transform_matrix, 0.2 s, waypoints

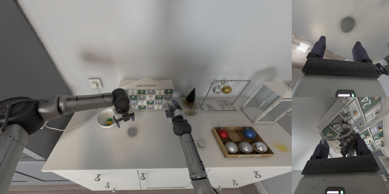R 759 1 986, 89 46 0, -23 44 -87, 71. L 557 235 1003, 0 0 -100, 73 -69 0, 76. Base. Camera 240 23 1524, 70 20 -68, 28 -96 0
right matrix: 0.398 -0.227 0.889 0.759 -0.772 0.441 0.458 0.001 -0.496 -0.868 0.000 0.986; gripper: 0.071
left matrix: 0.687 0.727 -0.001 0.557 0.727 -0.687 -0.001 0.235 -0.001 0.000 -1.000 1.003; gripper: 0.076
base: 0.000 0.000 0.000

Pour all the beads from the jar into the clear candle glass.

right matrix: 0.378 -0.260 0.889 0.761 -0.734 0.501 0.458 -0.002 -0.564 -0.826 -0.002 0.989; gripper: 0.061
left matrix: 0.688 0.726 0.000 0.557 0.726 -0.688 0.000 0.235 0.000 0.001 -1.000 1.003
